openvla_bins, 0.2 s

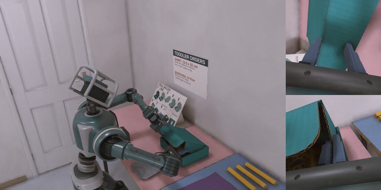R 268 345 1494, 91 -23 34, 41 41 -81, 2. L 156 234 1571, 58 59 56, -67 74 -8, 46. Base. Camera 1055, -8 -91 -41

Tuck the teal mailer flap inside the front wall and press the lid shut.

128 128 128 128 128 128 8 130 132 130 127 128 128 108 128 128 128
